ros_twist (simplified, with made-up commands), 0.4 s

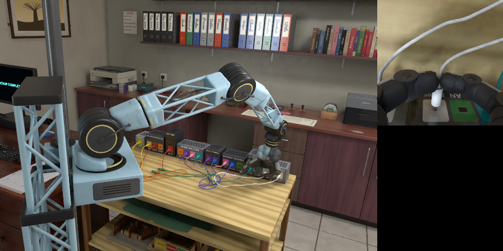R 864 234 842, -6 10 -99, -73 67 11, 0, tips 0 -14 158, 30 106 170, 0 9 161, -30 107 170. Base. Camera -9 -986 1565, 33 89 -31, 94 -34 4

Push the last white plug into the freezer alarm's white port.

twist: {linear: {x: 0.006, y: 0.007, z: 0.000}, angular: {x: -0.03, y: 0.02, z: 0.03}}
gripper: {position: 0.000}
thumb: {thumb_x: 0.000, thumb_y: 0.002, thumb_z: 0.000}
index: {index_x: 0.000, index_y: -0.004, index_z: 0.002}
middle: {middle_x: 0.000, middle_y: -0.003, middle_z: -0.003}
ring: {ring_x: 0.000, ring_y: -0.005, ring_z: 0.004}
cmd_vel: {linear: {x: 0.000, y: 0.000}, angular: {z: -0.002}}
